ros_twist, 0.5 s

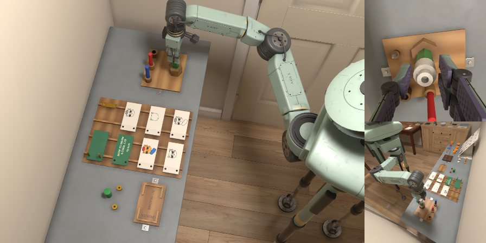R 787 -150 130, 0 0 -100, -19 98 0, 35. Base. Camera 313 731 1579, 20 -40 -90, -88 -47 2

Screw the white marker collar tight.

twist: {linear: {x: 0.000, y: 0.000, z: 0.000}, angular: {x: 0.00, y: 0.00, z: 0.00}}
gripper: {position: 0.000}
cmd_vel: {linear: {x: 0.000, y: 0.000}, angular: {z: 0.000}}
